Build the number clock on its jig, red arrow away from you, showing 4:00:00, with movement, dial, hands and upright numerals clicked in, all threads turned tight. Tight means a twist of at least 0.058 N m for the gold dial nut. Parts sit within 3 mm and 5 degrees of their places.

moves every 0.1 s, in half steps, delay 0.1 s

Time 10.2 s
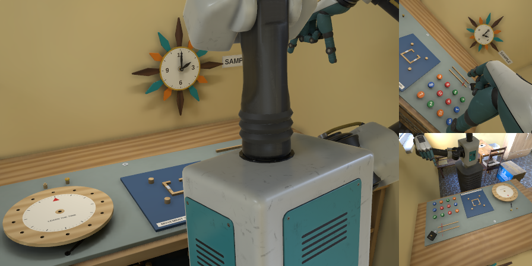C522 R564547494498600505436495577072t515488623i516605624m506544575r490540566l478539560e626551432

R497524570506494502500
R493530575506492502500e466560567
R493536575504494501500e462558562
R486542573502494501500e448578573
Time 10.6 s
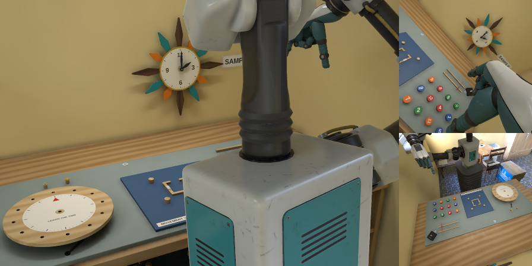C522 R564554508496600508432492573072t515488623i516605624m506544575r490540566l478539560e621563445

R480550571500494500500e444570565
R475554568501494498500e442566558
R471560560499494498500e440564552
R468562553497494497500
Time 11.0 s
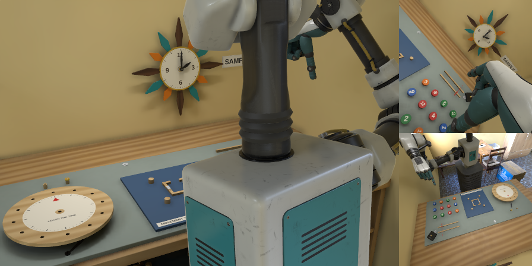C522 R560565523496600508429492570072t515488623i516605624m506544575r490540566l478539560e610577459

R464562546495496496500
R464560538495496496500
R462554531495496496500
R466548524495494496500
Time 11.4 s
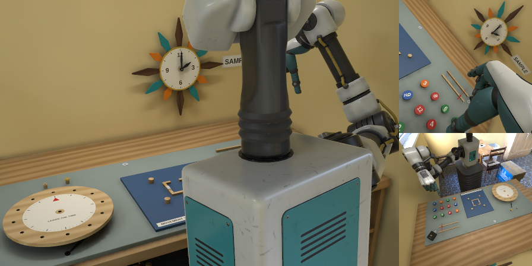C522 R554578532497600503427496568072t515488623i516605624m506544575r490540566l478539560e597589467

R468540516495496496500
R474532509497496495500
R480522505
R487512503499498498500
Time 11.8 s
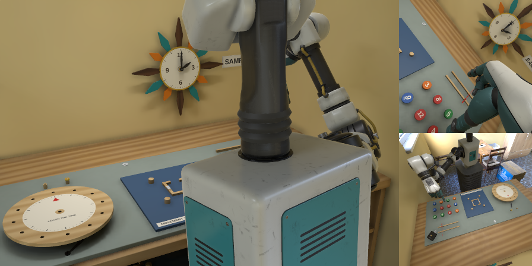C522 R548586536500600500425500566072t515488623i516605624m506544575r490540566l478539560e588596471

hold
R499498498
hold
hold
